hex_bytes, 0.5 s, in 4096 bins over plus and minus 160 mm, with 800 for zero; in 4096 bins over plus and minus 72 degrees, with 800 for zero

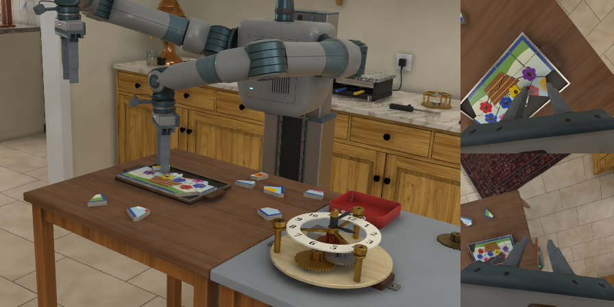R -454 324 1767, 0 100 0, -51 0 86, 53. L -179 574 1730, 0 100 0, -28 0 96, 51. Base. Camera 607, 1 29 96, 100 -4 0

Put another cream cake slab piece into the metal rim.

80080080080080080095380080080480080080085E800800800
